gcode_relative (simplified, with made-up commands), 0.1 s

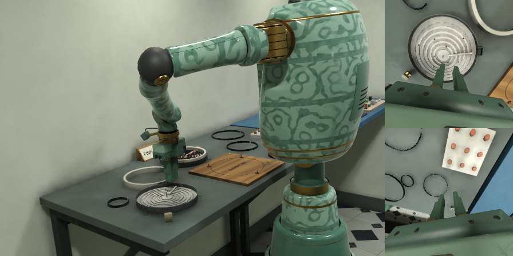R 246 -502 116, 0 -1 -100, 38 -92 1, 21. L 365 282 80, 1 0 -100, -12 -99 0, 20. Base. Camera -381 1354 551, 51 -83 -23, -86 -51 -7

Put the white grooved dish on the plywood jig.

T1 G91 G1 X0.1 Y-0.4 Z-19.6 A0.0 B0.0 C0.0 S17.0
T2 G91 G1 X1.9 Y1.7 Z-7.9
